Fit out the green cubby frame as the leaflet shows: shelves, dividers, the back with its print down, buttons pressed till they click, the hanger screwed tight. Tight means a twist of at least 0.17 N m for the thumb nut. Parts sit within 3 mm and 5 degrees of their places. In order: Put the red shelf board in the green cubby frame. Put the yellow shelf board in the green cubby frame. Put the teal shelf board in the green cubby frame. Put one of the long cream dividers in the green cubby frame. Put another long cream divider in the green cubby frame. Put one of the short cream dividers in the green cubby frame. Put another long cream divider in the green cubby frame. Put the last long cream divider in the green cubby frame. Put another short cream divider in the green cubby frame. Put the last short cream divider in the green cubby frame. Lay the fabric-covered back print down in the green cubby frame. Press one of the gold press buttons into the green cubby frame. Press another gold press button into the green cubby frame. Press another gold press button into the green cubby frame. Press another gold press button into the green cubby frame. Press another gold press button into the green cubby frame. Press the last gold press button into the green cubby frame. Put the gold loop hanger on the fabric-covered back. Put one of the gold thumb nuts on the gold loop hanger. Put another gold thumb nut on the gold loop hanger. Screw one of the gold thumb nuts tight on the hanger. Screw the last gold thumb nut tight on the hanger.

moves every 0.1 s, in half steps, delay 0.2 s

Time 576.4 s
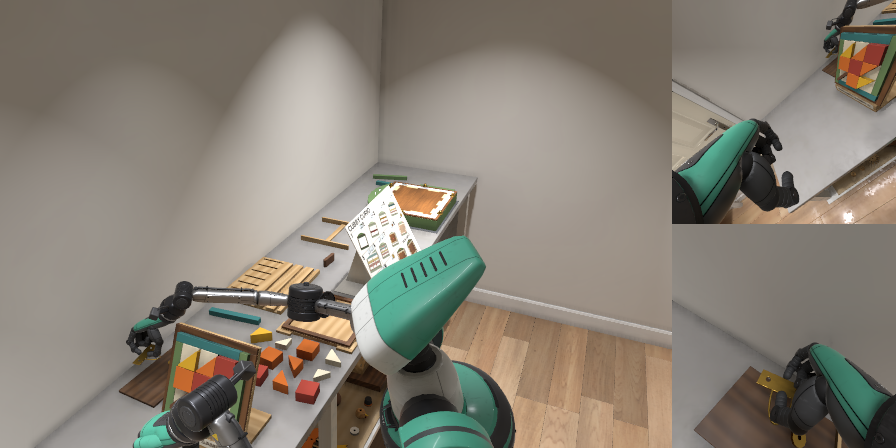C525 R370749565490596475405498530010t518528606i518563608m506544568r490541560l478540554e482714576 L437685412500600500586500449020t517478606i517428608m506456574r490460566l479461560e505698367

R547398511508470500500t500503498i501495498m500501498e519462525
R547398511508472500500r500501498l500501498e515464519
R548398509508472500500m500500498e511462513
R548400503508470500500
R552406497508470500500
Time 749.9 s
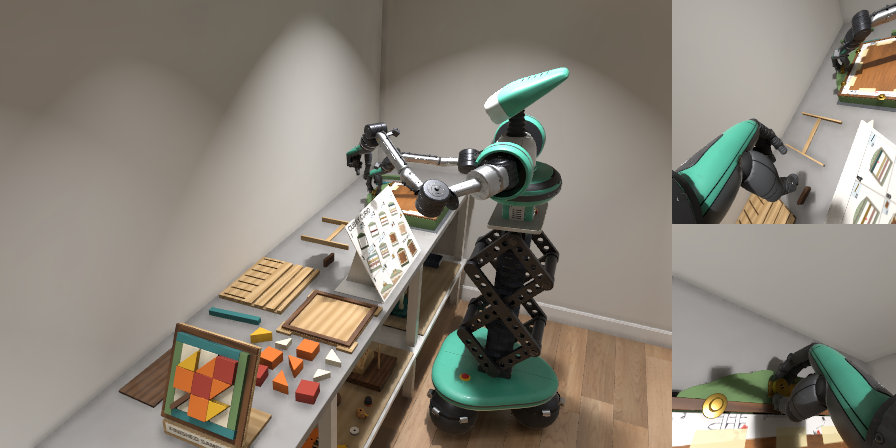C525 R551754870500600500439500580017t514529624i524561625m507560625r490540559l479541553e653708843 L528685743500600500551500414020t515478624i515429625m506457574r490459566l479461560e580674659

R497498499501574497500t504512497r499501498l500501499
R498498501502558499500
R498498501500552500500
R498496501500546500500
R498496501499528498500
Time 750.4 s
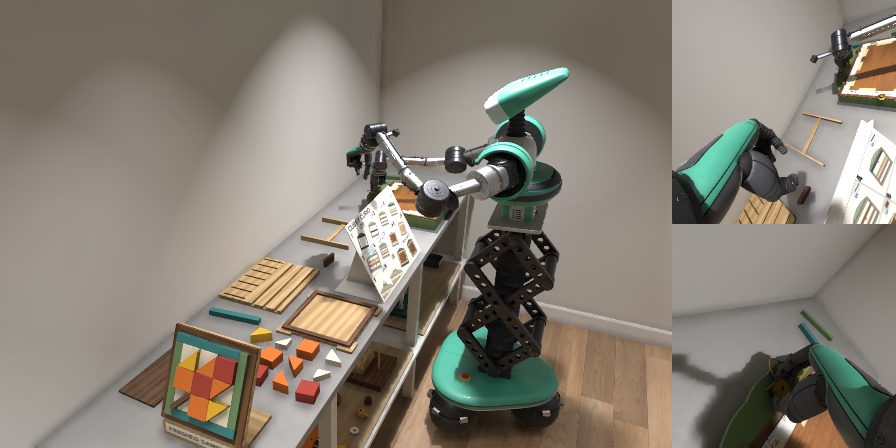C525 R551754870500600500507500600017t512528624i524560625m506560625r490542556l478542551e635701829 L528685743500600500551500414020t515478624i515429625m506457574r490459566l479461560e580674659

Rt506513497i499496499r500501500
hold
hold
R499498498500500500500t505508498i499497499m500498499
R499498498500496500500t501502500i500499500m500499500
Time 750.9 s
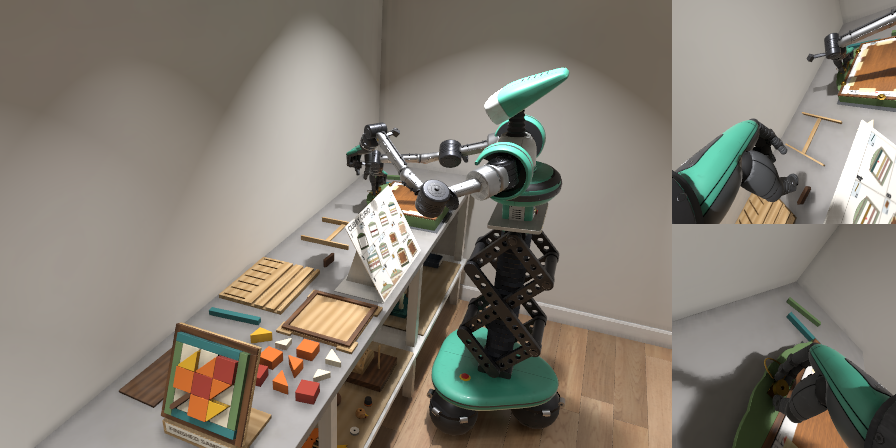C525 R551754870500600500524500597017t512528624i524560625m506560625r490543556l478542551e626692822 L528685743500600500551500414020t515478624i515429625m506457574r490459566l479461560e580674659

R499498498500478500500t500499500i500501500m500501500
R499498498500458500500t500498500i500501500m500501500
R501500497499446498500t500498500i500502500m500502500
R502500499497440499500t500498500i500503500m500502500
R502502499498422501500t500497500i500503500m500503500e573540556
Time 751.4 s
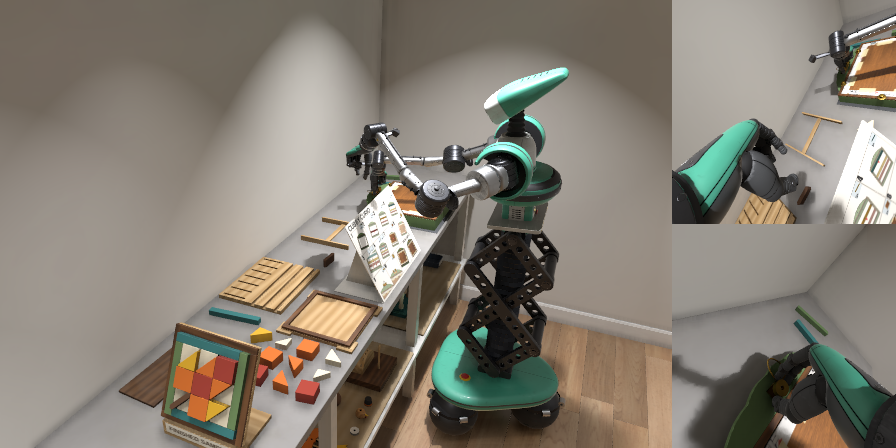C525 R551753870500600501505499600021t513526624i524562625m506562625r490543556l478542551e632699827 L527685743500600500551500414020t515478624i515429625m506457574r490459566l479461560e580674659

R500502500498400501500t500499500
R502502499500386500500t501501500i500503500m500504500r500500503l500500502
R503500501498382501500t502501500r500499504l501498505
R503498501498384501500t502501500
R499498503497388504500e526476536
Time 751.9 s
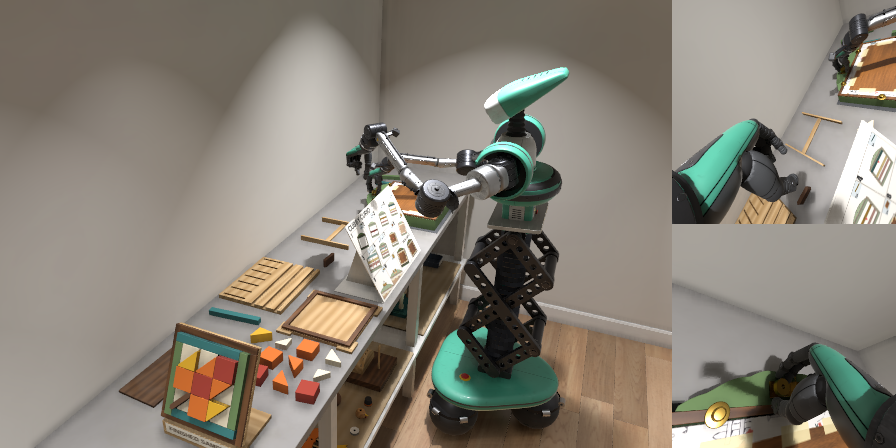C525 R551754869501600501432500573026t513525624i524566625m506566625r490542558l478542552e650709840 L528685743500600500551500414020t515478624i515429625m506457574r490459566l479461560e580674659

R499498503497394504500r500500502l500499502
R498498505499398503500l500499502
R497496504499412503500t501504500i500496500m500496500r500499505l500499503
R497496499497448504500t501505500i500495500m500495500
R499498498498480501500m500495500r500499503
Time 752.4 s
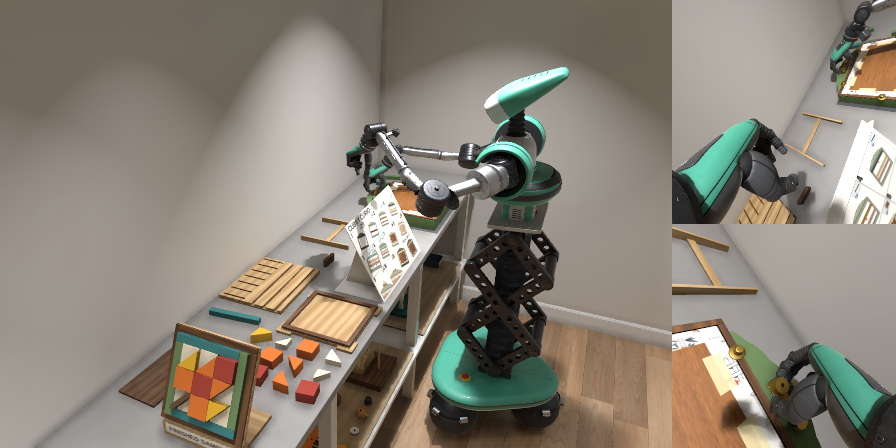C525 R551754870500600501401501488027t514526624i524567625m506567625r490541562l478539557e654703847 L528685743500600500551500414020t515478624i515429625m506457574r490459566l479461560e580674659

Rt500501500i499500500m500500499
R500498500500512500500t501505499i499498499m500499499r500500499l501500499
R502500499500548500500r500500497l501500497
R502500499499580498500
R502500499500596500500t501506499i500497500m500498500r500500497l500500498
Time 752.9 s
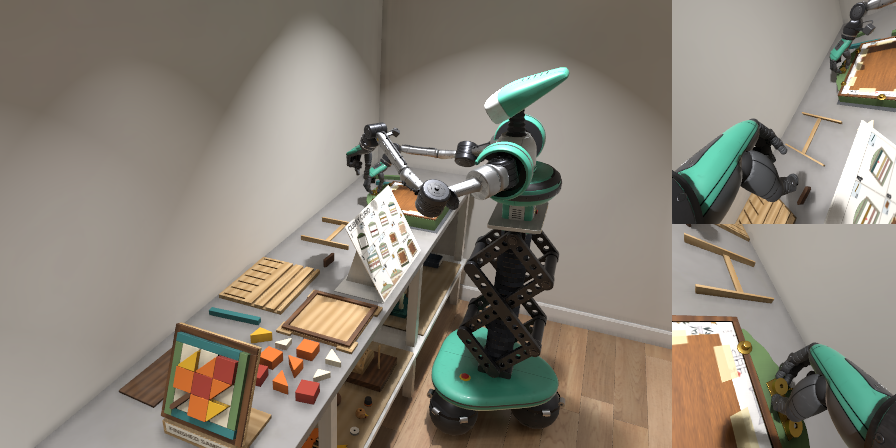C525 R550754870500600501402500479019t515528624i524563625m506563624r490540565l479539559e650701846 L528685743500600500551500414020t515478624i515429625m506457574r490459566l479461560e580674659

R501500497500602500500r500500497l500501498
R501500497500606500500t502507498i499496499m500497499l501501498
R499502498500612500500t502508498i499495499m500496499r500500497l501501498
R499502498501618497500t503509497i499495498m500496498l500501498
R497500499501620497500t503511497i499495498m499496498r500501497l500500498
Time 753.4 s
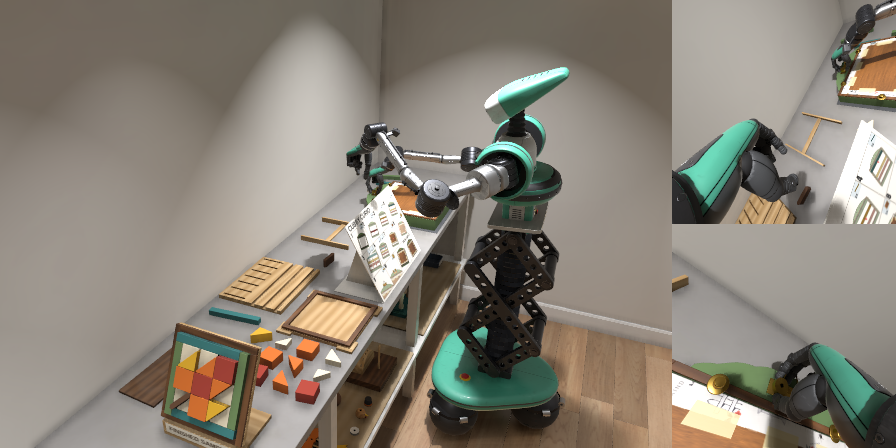C525 R551753870500600500420500560018t514529624i524563625m507563625r490540561l479540555e656707846 L528685743500600500551500414020t515478624i515429625m506457574r490459566l479461560e580674659

R497498499501608497500l500501498
R499498498503584496500m500497499
R498498501503566496500r500501499l500501499
R498498501501560497500
R500498500502548499500
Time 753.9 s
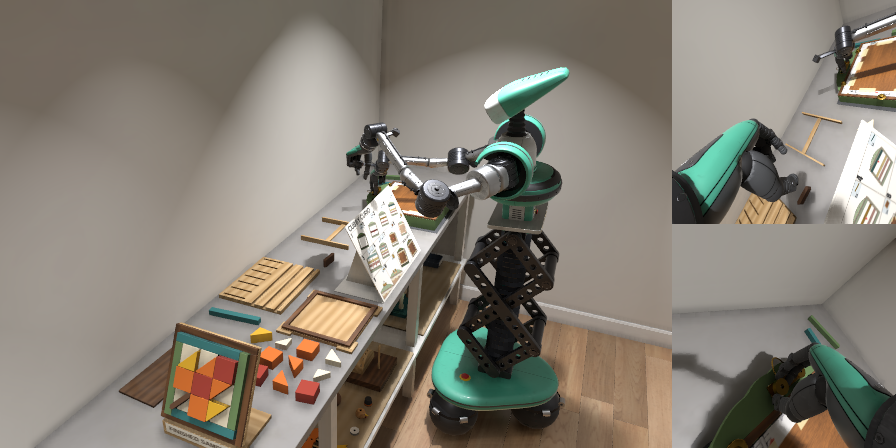C525 R551754869500600500496500600018t513529624i523562625m506562624r490541557l479541552e638704831 L527685743500600500551500414020t515478624i515429625m506457574r490459566l479461560e580674659

R500498500502526499500t505512497r499501499
hold
hold
hold
R500500500500500500500
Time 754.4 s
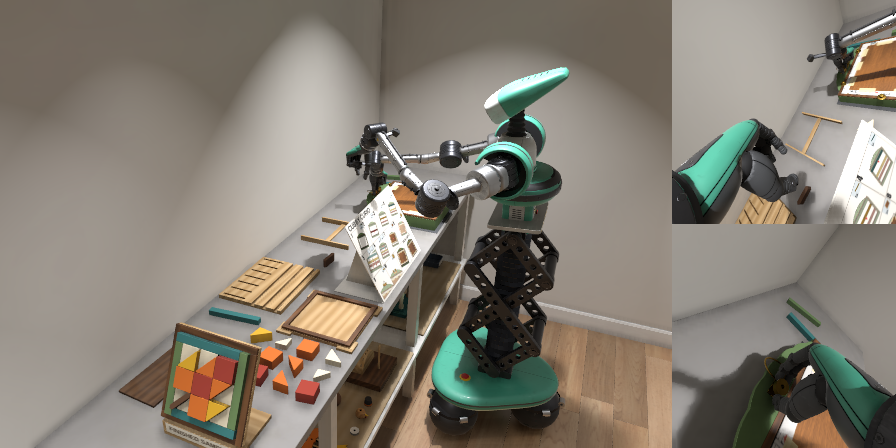C525 R551754869500600500523500597018t513529624i523562625m506562624r490542556l478541551e627693822 L528685743500600500551500414020t515478624i515429625m506457574r490459566l479461560e580674659

hold
hold
hold
R499498503t503508498i500498499m500497499
R499498503499496498500t501502500i500499500m500499500
R498498501499480498500t500499500i500501500m500501500
